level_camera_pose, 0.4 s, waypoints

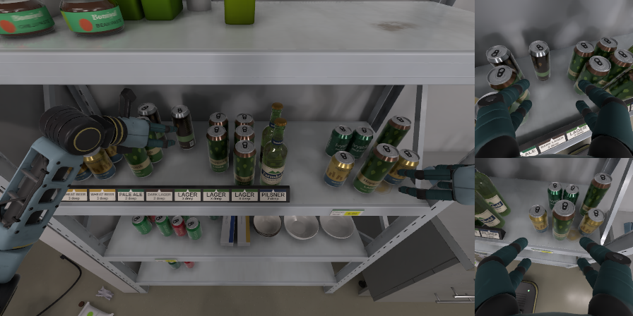R 402 348 282, -10 71 70, 99 0 14, 75, tips 19 -46 131, 19 46 131, -19 46 131, -19 -45 131. L -215 349 445, 28 60 75, 94 -1 -34, 71, tips 18 43 131, 19 -44 131, -19 -44 131, -19 44 131. Base. Head 0 45. Camera 556, 0 71 70, 100 0 0
R601587321490571570599500514075t500500500i500500500m500500500r500500500 L446587361528560575594499466071t500500500i500500500m500500500r500500500 B500500500 E500500

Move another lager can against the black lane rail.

R600587321491571570599500514075i500499500 L415587355514567573598500482071
